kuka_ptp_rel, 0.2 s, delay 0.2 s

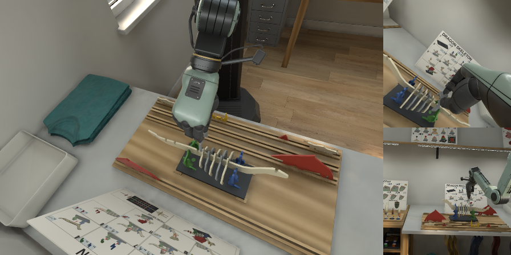R joints -1 18 99 -17 -81 18, 685 -34 228, 1 -7 -100, 93 -36 3, 2, tips 19 40 149, 22 69 150, 8 54 76, -14 51 68. Torso joints 795. Base. Camera 936 26 656, -52 -17 -84, -10 99 -14

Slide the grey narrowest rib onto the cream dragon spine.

PTP_REL {A1 0.15, A2 -0.45, A3 -2.30, A4 -0.12, A5 2.62, A6 0.76}
GRIP(0.3)
